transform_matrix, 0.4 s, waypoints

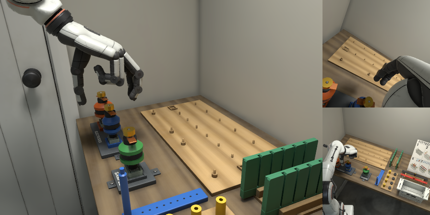R 514 -52 1008, 0 1 -100, 84 -54 0, 108, tips 21 3 177, 33 131 178, 9 133 178, -14 57 93, -30 56 85. Camera 155 -610 1228, 65 66 -38, 69 -72 -5
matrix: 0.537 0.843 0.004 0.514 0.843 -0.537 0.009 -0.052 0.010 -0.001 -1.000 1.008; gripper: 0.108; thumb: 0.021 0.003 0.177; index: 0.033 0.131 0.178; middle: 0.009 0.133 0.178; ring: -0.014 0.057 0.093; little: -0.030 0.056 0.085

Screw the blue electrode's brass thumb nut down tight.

matrix: 0.281 0.960 0.012 0.515 0.959 -0.281 0.028 -0.053 0.030 0.004 -1.000 1.007; gripper: 0.073; thumb: 0.021 0.021 0.177; index: 0.033 0.113 0.178; middle: 0.009 0.113 0.178
